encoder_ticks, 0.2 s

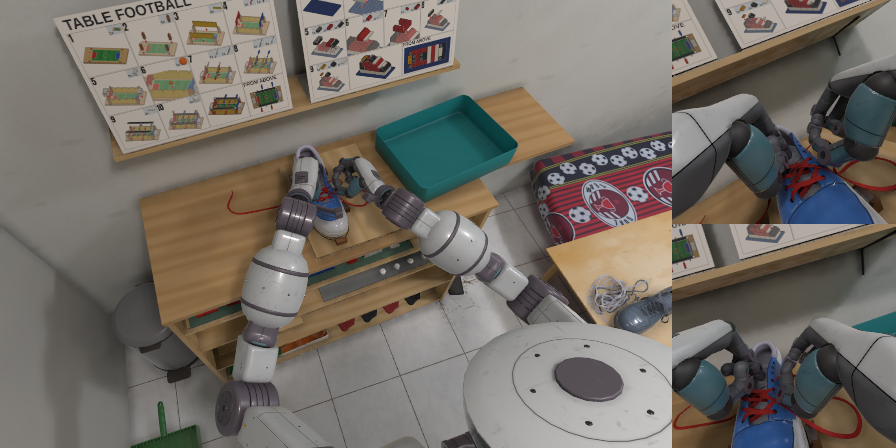R joints 71 23 -37 106 7 -57 87, 887 -6 875, 49 62 -61, 86 -43 26, 0, tips 24 50 133, 29 65 136, 9 56 79. L joints 75 25 -33 101 26 -54 28, 910 46 883, 45 -30 -84, -83 21 -52, 0, tips 30 -54 100, 26 -60 154, 8 -55 93. Torso joints 315. Base. Camera 176 271 1826, 51 -20 -84, -37 -93 0
2857,2315,1626,3251,2132,1403,3038,0,24,50,133,29,65,136,9,56,79,2907,2329,1673,3196,2339,1433,2368,0,30,-54,100,26,-60,154,8,-55,93,315,0,0,2048

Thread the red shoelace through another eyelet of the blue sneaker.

2851,2270,1649,3257,2100,1297,3094,0,25,59,128,30,56,130,9,56,79,2906,2329,1673,3196,2339,1434,2368,0,30,-55,99,26,-59,153,8,-55,93,315,0,0,2048
